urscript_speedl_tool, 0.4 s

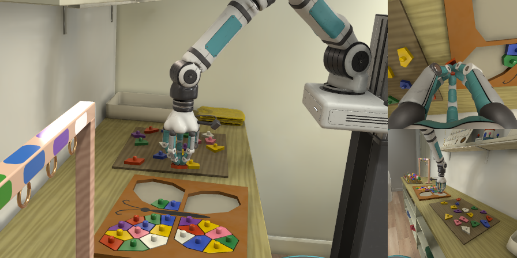R -8 469 1268, 0 100 1, -92 1 -39, 9, tips 0 -10 147, 11 -3 147, 8 11 146, -8 11 146, -11 -3 146. Base. Camera 1313, 2 28 96, 100 -7 0

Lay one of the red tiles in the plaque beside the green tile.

speedl(in_tool([0.092, 0.110, -0.002, -0.01, 0.00, 0.68]), a=5)
rq_move(255)
set_thumb([0.000, 0.000, 0.000])
set_index([0.000, 0.000, 0.000])
set_middle([0.000, 0.000, 0.000])
set_ring([0.000, 0.000, 0.000])
set_little([0.000, 0.000, 0.000])
set_base([0.000, 0.000, 0.000])
